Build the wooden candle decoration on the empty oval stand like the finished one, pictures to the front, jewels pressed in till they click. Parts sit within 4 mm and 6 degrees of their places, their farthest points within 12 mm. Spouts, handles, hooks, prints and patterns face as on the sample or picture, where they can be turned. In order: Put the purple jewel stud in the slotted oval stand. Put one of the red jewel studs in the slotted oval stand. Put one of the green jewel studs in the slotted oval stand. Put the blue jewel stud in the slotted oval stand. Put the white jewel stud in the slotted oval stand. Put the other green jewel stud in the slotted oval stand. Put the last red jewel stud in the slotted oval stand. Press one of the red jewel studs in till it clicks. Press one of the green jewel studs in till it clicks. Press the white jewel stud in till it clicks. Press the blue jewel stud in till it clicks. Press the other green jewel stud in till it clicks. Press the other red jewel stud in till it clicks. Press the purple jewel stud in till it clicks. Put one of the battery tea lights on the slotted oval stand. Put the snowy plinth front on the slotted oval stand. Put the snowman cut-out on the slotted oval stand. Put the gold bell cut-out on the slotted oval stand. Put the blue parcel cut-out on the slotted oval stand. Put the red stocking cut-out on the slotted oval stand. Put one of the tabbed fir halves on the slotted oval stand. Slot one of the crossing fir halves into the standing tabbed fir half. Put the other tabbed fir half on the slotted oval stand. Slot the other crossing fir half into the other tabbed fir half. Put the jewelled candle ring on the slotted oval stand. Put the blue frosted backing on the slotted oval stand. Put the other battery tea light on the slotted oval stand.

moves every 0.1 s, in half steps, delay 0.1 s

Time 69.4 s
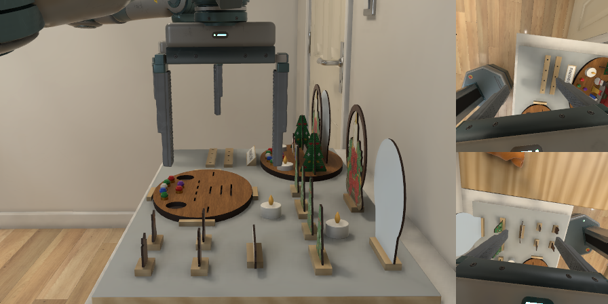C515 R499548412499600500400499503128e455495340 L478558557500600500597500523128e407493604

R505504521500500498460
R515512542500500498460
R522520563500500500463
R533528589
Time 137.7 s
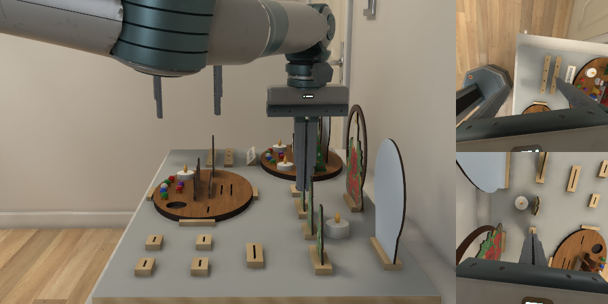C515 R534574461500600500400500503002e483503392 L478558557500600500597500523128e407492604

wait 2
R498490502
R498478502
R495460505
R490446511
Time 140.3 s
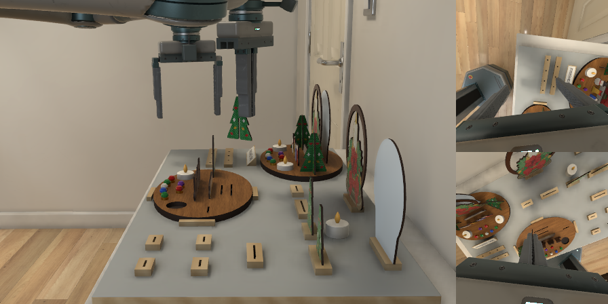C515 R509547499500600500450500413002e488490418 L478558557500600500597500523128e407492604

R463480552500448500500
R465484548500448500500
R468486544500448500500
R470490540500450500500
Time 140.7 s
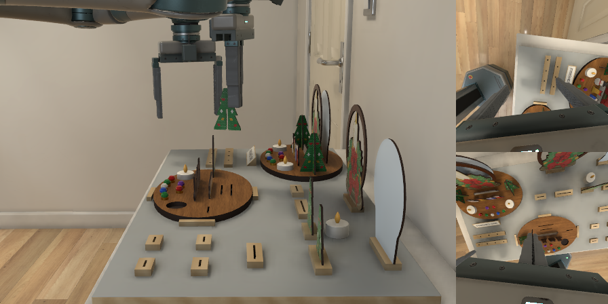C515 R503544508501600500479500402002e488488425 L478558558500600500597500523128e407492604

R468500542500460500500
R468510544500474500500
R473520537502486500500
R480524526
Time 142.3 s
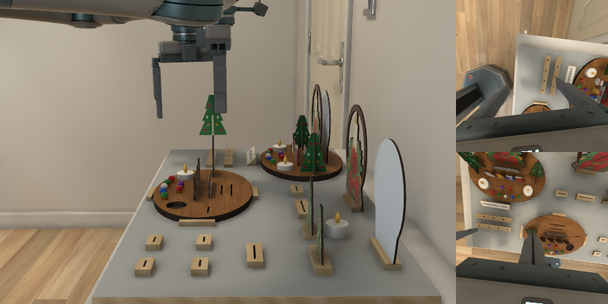C515 R498550516500600500497500400002e487491432 L478558558500600500597500523128e407492604

hold
hold
hold
hold
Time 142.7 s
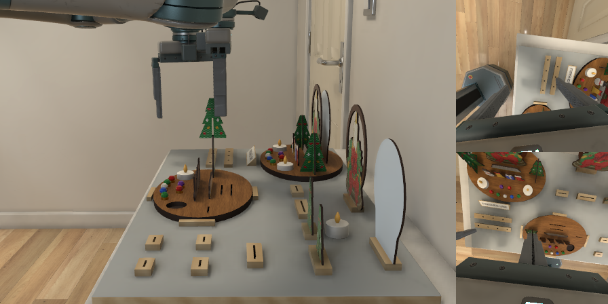C515 R498551516500600500497500400002e487492432 L478558558500600500597500523128e407492604

hold
R498514498
R498526498
R498540498
R498546498
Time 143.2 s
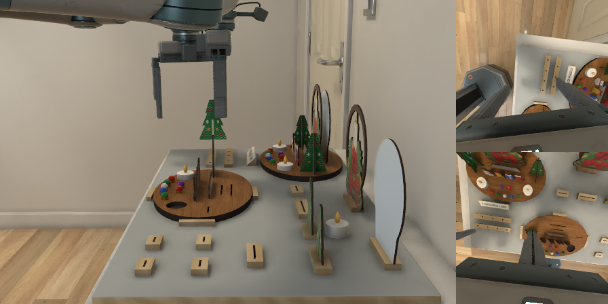C515 R498553516500600500497500400002e487493432 L478558558500600500597500523128e407492604

R498544498
R498538498
R498532498
R498528498
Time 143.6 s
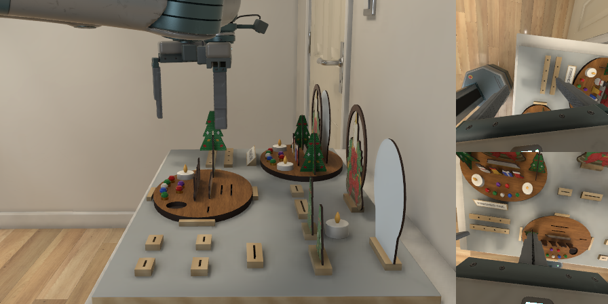C515 R498559516500600500497500400002e486496432 L478558558500600500597500523128e407492604

hold
hold
hold
R498504498
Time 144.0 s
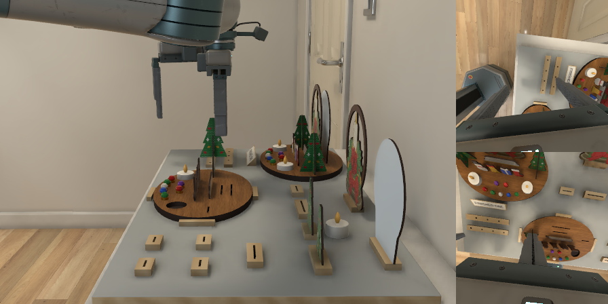C515 R498562516500600500497500400002e486497432 L478558558500600500597500523128e407492604

hold
hold
R498514498
R498526498
R498540498
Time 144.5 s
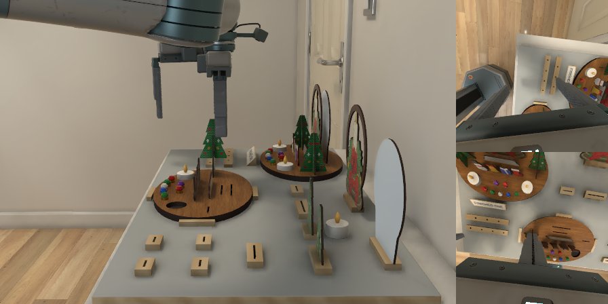C515 R498563516500600500497500400002e486498432 L478558558500600500597500523128e407492604

R498544498
R498544498
R498540498
R498534498
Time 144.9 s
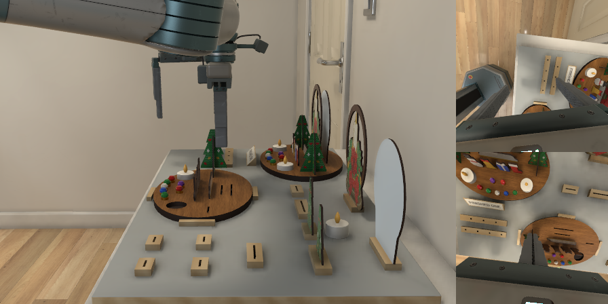C515 R498569516500600500497500400002e486501432 L478558558500600500597500523128e407492604

R498526498
R498518498
hold
hold
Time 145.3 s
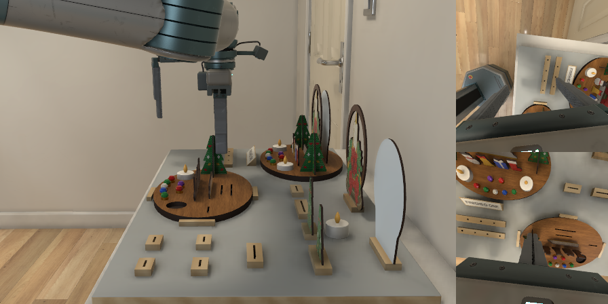C515 R498571516500600500497500400002e485502432 L478558557500600500597500523128e407492604

hold
R498506498
R498500498500500500511
hold
hold
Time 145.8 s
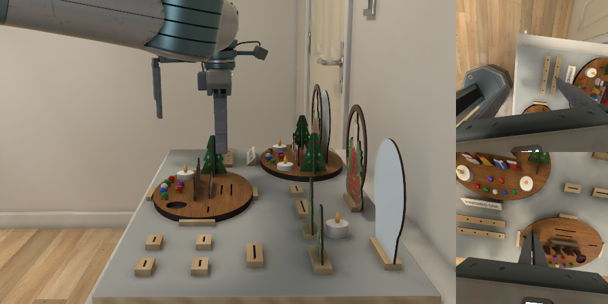C515 R498571516500600500497500400013e485503432 L478558558500600500597500523128e407493604

R498494500
R498492500
R498484500
R498472498
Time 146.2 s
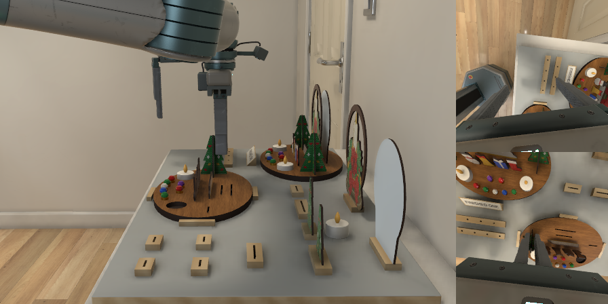C515 R498571516500600500497500400013e485502432 L478558557500600500597500523128e407492604

R501446496
R501426490500500500505
R510420473500502500500
R516432456500508500500
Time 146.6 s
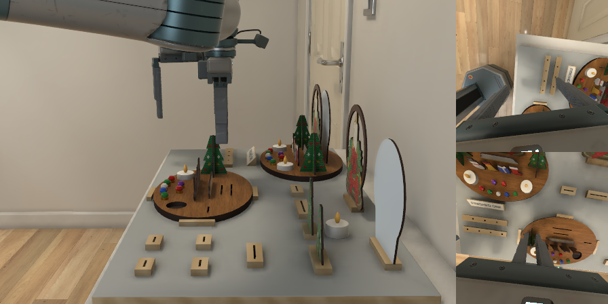C515 R498562515500600500497500400018e486497431 L478558558500600500597500523128e407492604

R524450445500522500500
R526468439500536500500
R527480437500546500500
R529486433498552500500
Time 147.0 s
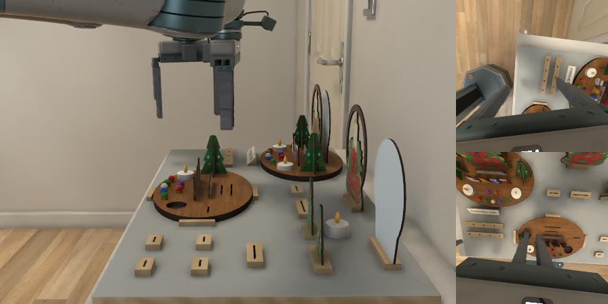C515 R502556507500600500483500402018e487494423 L478558557500600500597500523128e407492604

R532490428500552500500
R535492422500552500500
R537496416500554500500
R538496412500554500500
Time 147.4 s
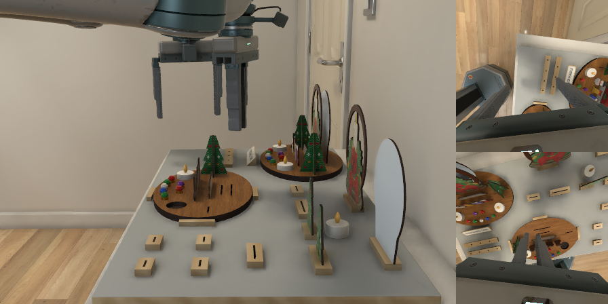C515 R508554496500600500456500410018e488494413 L478558558500600500597500523128e407492604

R538498410500554500500
R538498410500554500500
R538498410500554500500
R538496410500554500500
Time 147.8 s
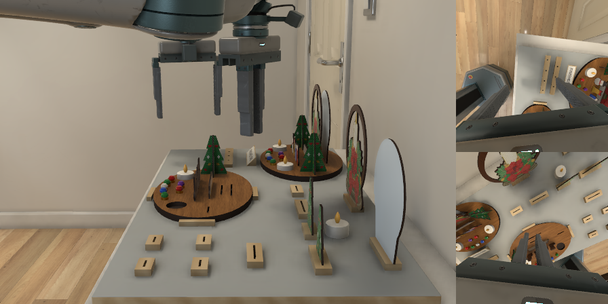C515 R514554482500600500433500426018e486494401 L478558557500600500597500523128e407492604

R540496409500552500500
R540496409500552500500
R540496411500552500500
R538496410500554500500
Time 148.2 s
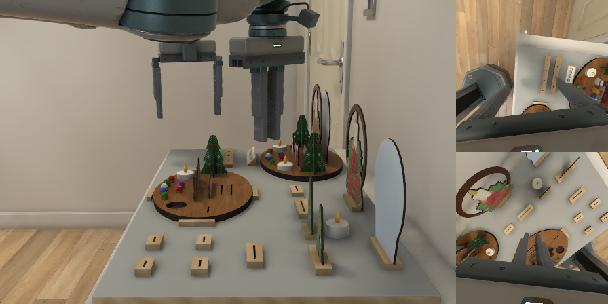C515 R520554469500600500415500447018e484494391 L478558557500600500597500523128e407492604

R538498414498554500500
R535498416498554500500
R534500424498554500500
R532502428500554500500
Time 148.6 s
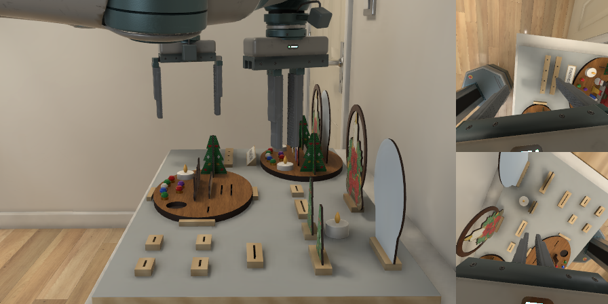C515 R526554456500600500404500473018e482494383 L478558557500600500597500523128e407492604

R527506435500552500500
R524512441500548500500
R524526443500536500500
R526542445
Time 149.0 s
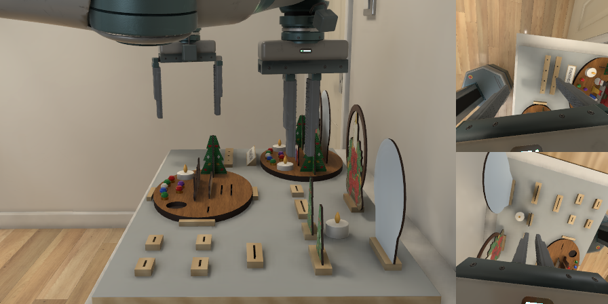C515 R530556446500600500400500499018e480495377 L478558557500600500597500523128e407492604

R518564458
R512576473
R502572488
R499556496
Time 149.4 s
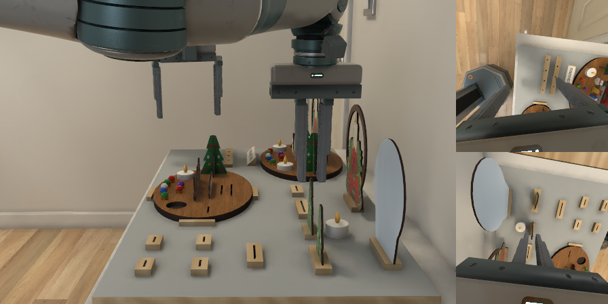C515 R533566441499600500400499503018e478499375 L478558557500600500597500523128e407492604

R498534500
hold
hold
hold
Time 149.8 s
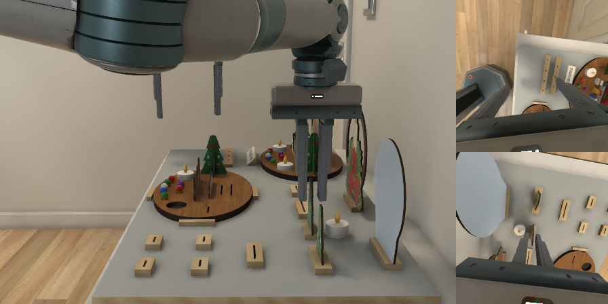C515 R533571441500600500400500503018e478501375 L478558557500600500597500523128e407492604

hold
hold
hold
R496496501
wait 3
R498498502500500500482
hold
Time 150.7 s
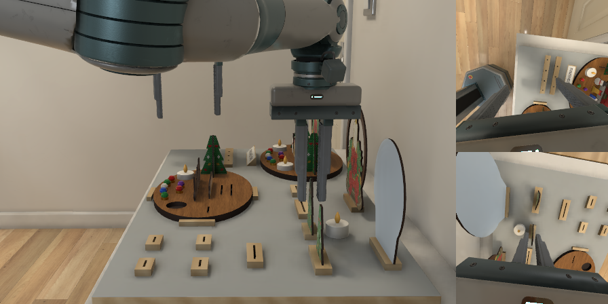C515 R533571441500600500400500503002e478501375 L478558557500600500597500523128e407492604

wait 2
R498496502
R498490502
R496480501
R494464503
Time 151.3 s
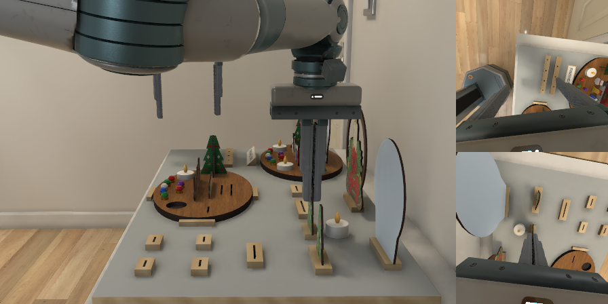C515 R533571441499600500400499503003e478501375 L478558557500600500597500523128e407492604

R485452506
R461446519
R435446534
R407456548
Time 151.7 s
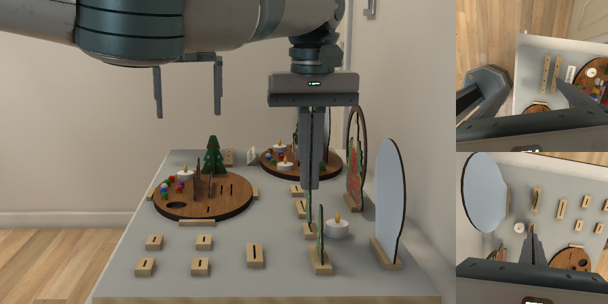C515 R531564442500600500400500503003e478498374 L478558557500600500597500523128e407492604

R387466558
R377480562
R374488566
R374500564e508506519
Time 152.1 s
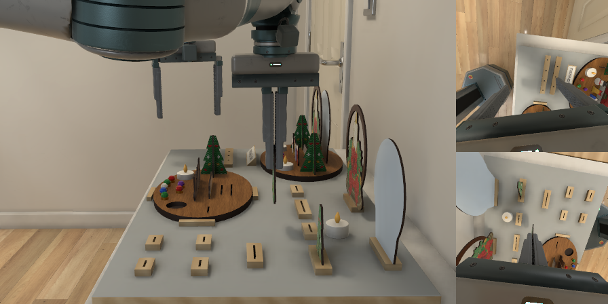C515 R515559451501600500400501503003e478498374 L478558557500600500597500523128e407492604

R381508561e509512525
R396522553
R416532543
R444536529500500500500
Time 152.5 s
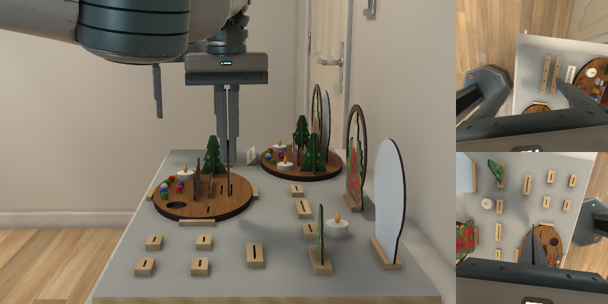C515 R498561460500600500400500503003e479500377 L478558557500600500597500523128e407492604

R467532518
R483522508
hold
hold
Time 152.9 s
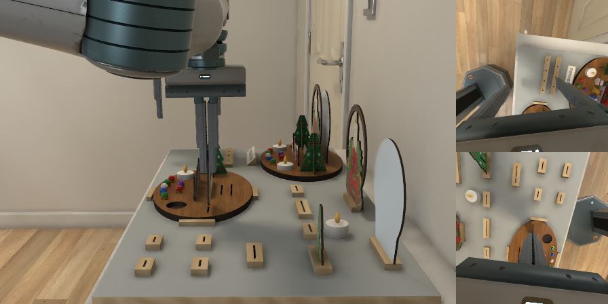C515 R492566462500600500400500503003e479503379 L478558557500600500597500523128e407492604

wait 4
R500498500
hold
hold
R498498500
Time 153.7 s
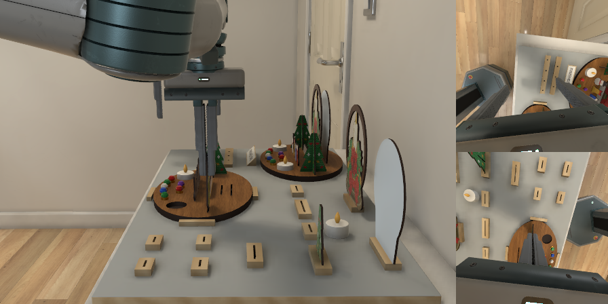C515 R492566462500600500400500503003e479503378 L478558557500600500597500523128e407492604

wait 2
R494506499
R492512501
R492516501
R496512501
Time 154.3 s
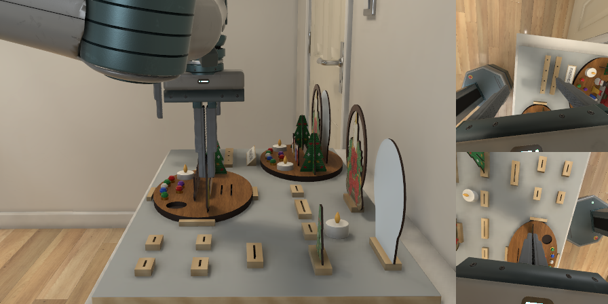C515 R492568462500600500400500503003e479504378 L478558557500600500597500523128e407492604

R500508500
R504504501
R506504499
R508504499
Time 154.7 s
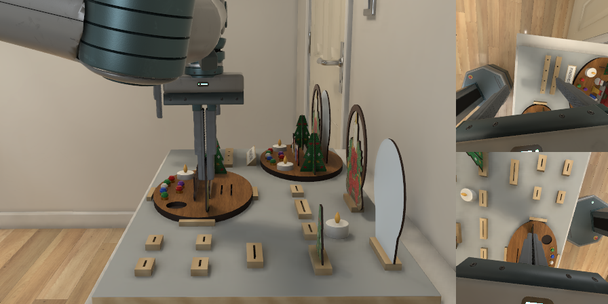C515 R492568463500600500400500502003e479504379 L478558557500600500597500523128e407492604

R506506499
R500508500
R498512500
R496516499
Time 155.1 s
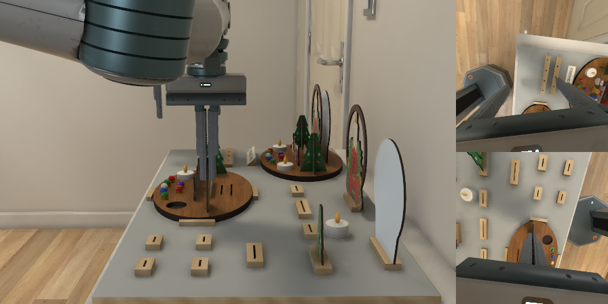C515 R492569462499600500400499502003e479504379 L478558557500600500597500523128e407492604

hold
hold
hold
hold
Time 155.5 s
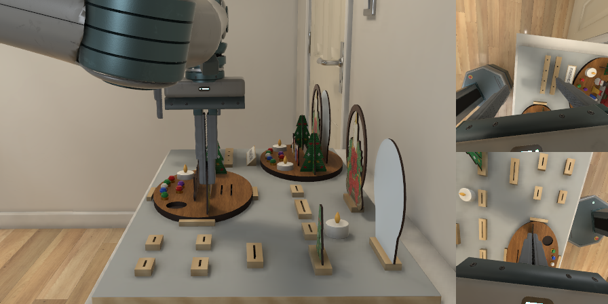C515 R492570462500600500400500503003e479505379 L478558557500600500597500523128e407493604

R498510500
R498516500
hold
hold
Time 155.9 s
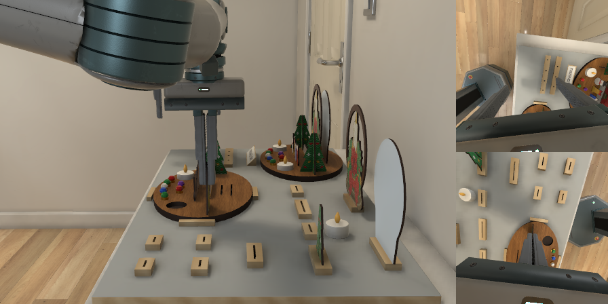C515 R492570462500600500400500503003e478505378 L478558557500600500597500523128e407492604

hold
hold
R498508500
R498500500500500500510
hold
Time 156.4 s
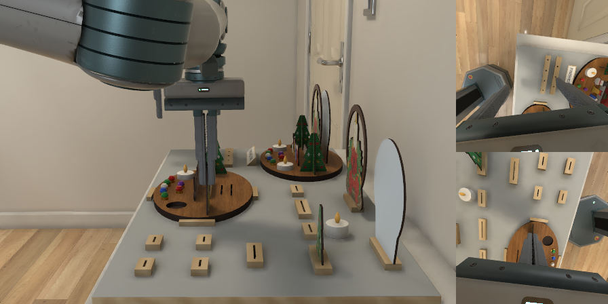C515 R492571462500600500400500502013e478505378 L478558557500600500597500523128e407493604

hold
hold
R496492499
R496484499
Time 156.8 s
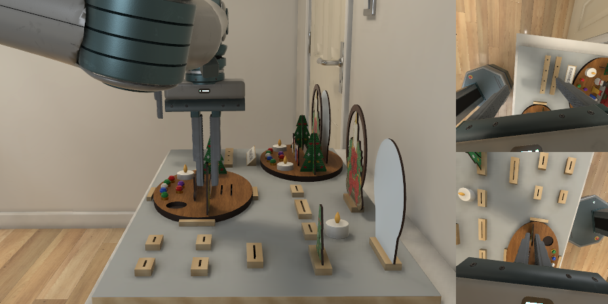C515 R492571462500600500400500502013e478505378 L478558557500600500597500523128e407492604

R498472502
R498448502
R500424498500500500505
R515408478
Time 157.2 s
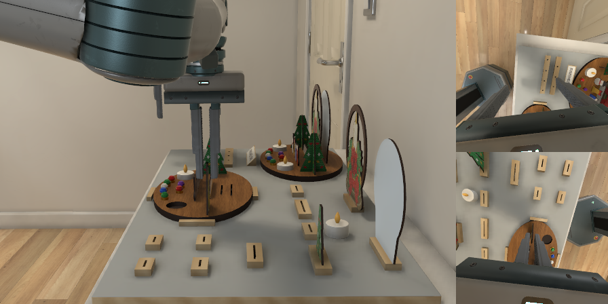C515 R492565462500600500400500502014e479502378 L478558557500600500597500523128e407492604

R535406452
R559426423
R576452401
R585476388
